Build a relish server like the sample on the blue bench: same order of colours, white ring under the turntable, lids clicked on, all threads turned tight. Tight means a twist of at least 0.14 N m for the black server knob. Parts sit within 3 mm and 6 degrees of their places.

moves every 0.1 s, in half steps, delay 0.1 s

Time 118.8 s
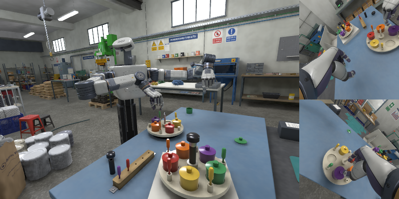C513 R507567468506600498585494448021t515522624i515572625m506543573r490541565l479539559e410528441 L584544475500600499537501593020t515478624i515428625m506457574r490460566l479461560e591527572

R465506389500502503500r500500501
R466506391
R465506389
R463506391500500500500e457492508
R465506389500500503500
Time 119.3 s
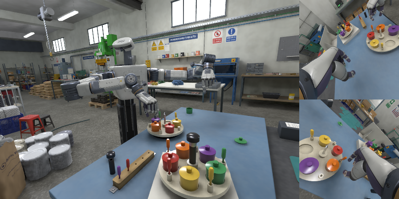C513 R497569438504600498585496448021t515522624i515572625m506543574r490540566l479539560e392528442 L584545475500600499537500593020t515478624i515428625m506457574r490460566l479461560e591527572

R466504391
R466504391
R465506389501500501500
R465506389
R466506391
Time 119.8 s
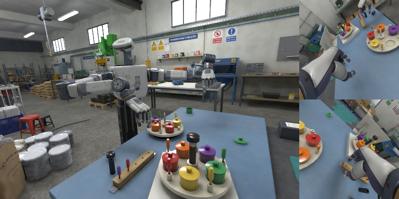C513 R488570409502600499585498448021t515522624i515572625m506543574r490540566l479539560e386528443 L584544475501600499537500593020t515478624i515428625m506457574r490460566l479461560e591527572

R465506389499500501500
R465506389e531498492
R468510392500500503500e538494494
R466512396e550500491
R476522423
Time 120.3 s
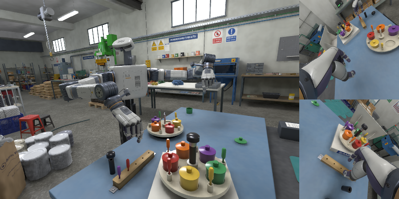C513 R478572380501600500585499448021t515522624i515572625m506543574r490540566l479539560e393528442 L583544475501600499537500593020t515478624i515428625m506457574r490460566l479461560e591527572

R484528452499500501500
R493526479
R497514491
hold
R500502500
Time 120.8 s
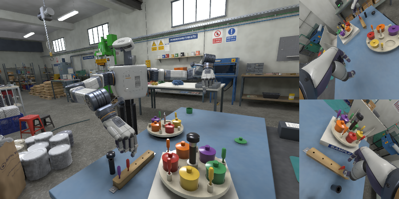C513 R475577369500600500585500448021t515522624i515572625m506543574r490540566l479539560e400531441 L584545475501600499537500593020t515478624i515428625m506457574r490460566l479461560e591527572

hold
hold
R499518501t500505500i500495500
R499534501
R499542501i500495500
R500536500t500504500i500495500
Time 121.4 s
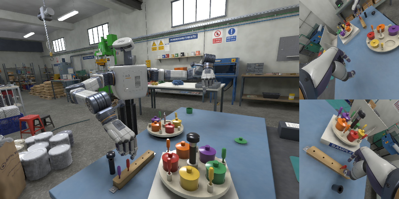C513 R474581369500600500585500448016t515525624i515569625m506543574r490540566l479539560e400532441 L584544475501600499537500593020t515478624i515428625m506457574r490460566l479461560e591527572

R500528500t500504500i500495500
R500516500t500504500i500495500
R501508501t500504500i501495500
Rt500504500i501495500
Rt500504500i501495500
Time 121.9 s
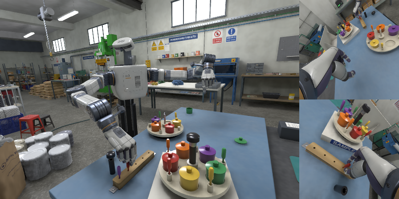C513 R474587369500600500585500448007t515531624i515562626m506543574r490540566l479539560e400536442 L584544475501600499537500593020t515478624i515428625m506457574r490460566l479461560e591527572

Rt500504500i500495500
Rt500504500i500494500
Rt500503499i500496499
Rt500508497i501492496m500500497r500500497l500501498
R500498500t501510496i502491495l501500497
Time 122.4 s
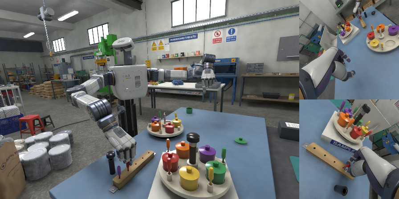C513 R474587369500600500585500448002t515534625i516557626m506543574r490540566l479539560e400535442 L584544475501600499537500593020t515478624i515428625m506457574r490460566l479461560e591527572

R500480500i502491496m500500497r500500497l501500497
R501458501t502512497i502490497m500500497r500500497l501501497
R507442510m500500497r500500497l501500497
R518440521i501489497m500500497r500500497l500500498
R539454546i501488496m500500497r500500497l500500498e486470500
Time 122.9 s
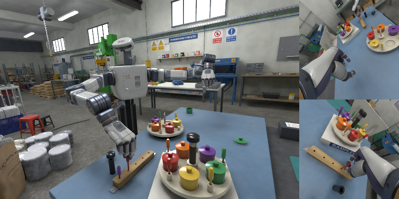C513 R476578370500600500585500448000t515535624i517557626m506544569r490540561l479540555e399531441 L584544475501600499537500593020t515478624i515428625m506457574r490460566l479461560e591527572

R556472569m500500497l500500498e490478498
R567484583m500500497r500501497l500501498e499488499
R569490583e506494500
R572492586m500500497l500501499e517494497
R571490585499500499500e520492497
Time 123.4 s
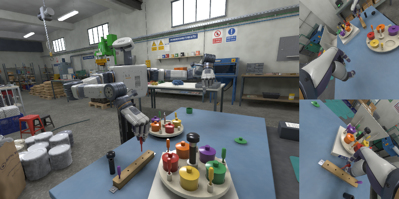C513 R489572387500600500585500448000t515535624i516557626m506544565r490541557l479540552e398528441 L584544475501600499537500593020t515478624i515428625m506457574r490460566l479461560e591527572

R569490586m500501498r499501499l500501499
R569490586501500499500
R571492587
R571490585
R571490585e554488501
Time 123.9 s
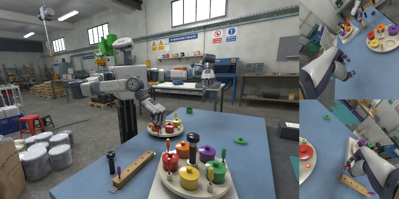C513 R508570409501600500585499448001t515535624i516557626m506545563r490542556l478541551e406526440 L583544475501600499537500593020t515478624i515428625m506457574r490460566l479461560e591527572

R571490585499500499500e558484502
R569490586
R568492584
R568494582
R564502577
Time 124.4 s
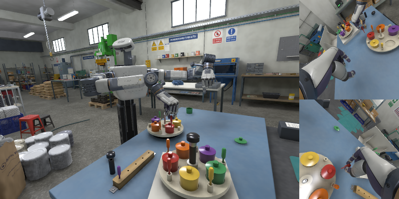C513 R526567432501600499585498448001t515535624i516557626m506545563r490542556l478541551e422524441 L584544475501600499537500593020t515478624i515428625m506457574r490460566l479461560e591527572

R547512557
R528522534500500497500
R511522514
R503514506
R501506501
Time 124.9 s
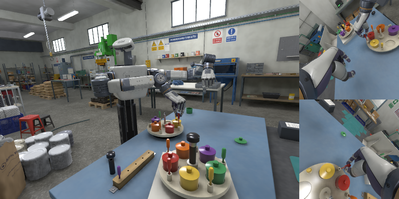C513 R537571445502600499585497447001t515535624i516557626m506545563r490542556l478541551e433526444 L584544475501600499537500593020t515478624i515428625m506457574r490460566l479461560e591527572

hold
hold
hold
R499502499
R500504500
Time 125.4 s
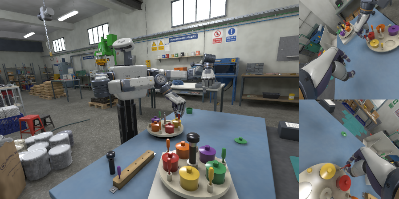C513 R537571445503600499585497448001t515535624i516557626m506545563r490542556l478541551e433527444 L584544475501600499537500593020t515478624i515428625m506457574r490460566l479461560e591527572

R501508501499500501500
R501510501e504496501
R500512500
R500510500
R499512499
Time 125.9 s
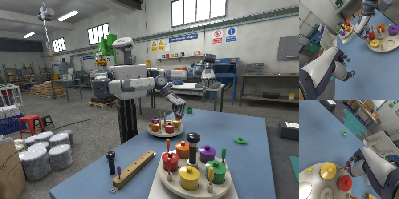C513 R538574445502600498585498448001t515535624i516557626m506545563r490542556l478541551e433527444 L584544475500600499537500593020t515478624i515428625m506457574r490460566l479461560e591527572

R500510500
R500510500
R500510500
R500510500
R500512500
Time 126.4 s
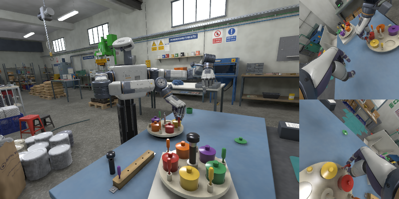C513 R537577445502600498585498448001t515535624i516557626m506545563r490542556l478541551e433528445 L584545475501600499537500593020t515478624i515428625m506457574r490460566l479461560e591527572

R500512500
R500510500
R500508500
R500506500
hold
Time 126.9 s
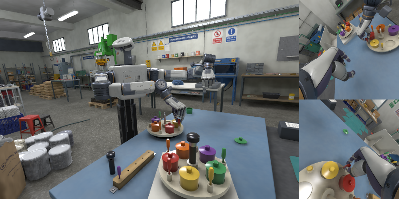C513 R537579445502600498585497448001t515535624i516557626m506545563r490542556l478541551e433530445 L584544475501600499537500593020t515478624i515428625m506457574r490460566l479461560e591527572

hold
Rt501506498i501494498
R500500500t500499500i500499500
Rt500498500i500502500
Rt500496500i499504500
Rt500490500i499512500m500500502r500499502l500499501
Rt500488500i499515500m500501504l501497503
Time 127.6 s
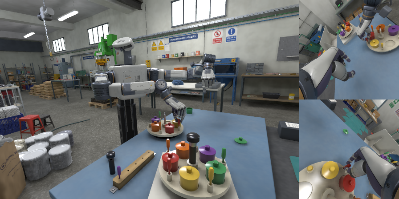C513 R537579445502600498585498448004t515532624i516559626m506545563r490542556l478541551e433530445 L584544475501600499537500593020t515478624i515428625m506457574r490460566l479461560e591527572

Rt500492500i499510500m500499507r500499506l501498505
R500494500i500504500m500499504l501499503
R500472500m500498505l500500502
R497450497m500499504r500500502l500500502
R489444486r500500502
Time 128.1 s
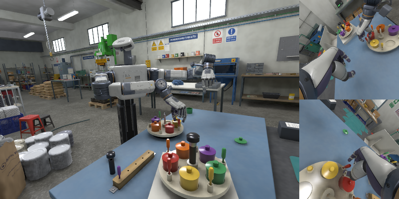C513 R537577445502600498585498448021t515522624i515572626m506544569r490541562l479539556e433529445 L584545475501600499537500593020t515478624i515428625m506457574r490460566l479461560e591527572

R476454470m500500502r500500502e475474491
R456472446m500501502r500500502l501500502e456480487
R439490426r500500502e438494485
R432502416e431502486
R431504414l500500501
